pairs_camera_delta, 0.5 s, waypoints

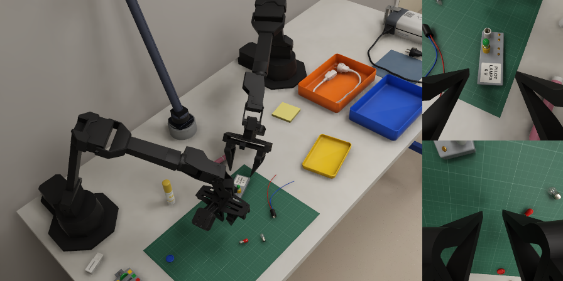R 44 230 1272, 13 70 70, 83 31 -46, 28. L 95 92 1394, -17 96 23, -91 -25 34, 66. Camera 1109, -11 -70 -71

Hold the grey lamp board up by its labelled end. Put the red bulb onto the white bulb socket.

R: position x=+10 y=+5 z=-8 rotation rx=+1.5 ry=+7.8 rz=+7.6
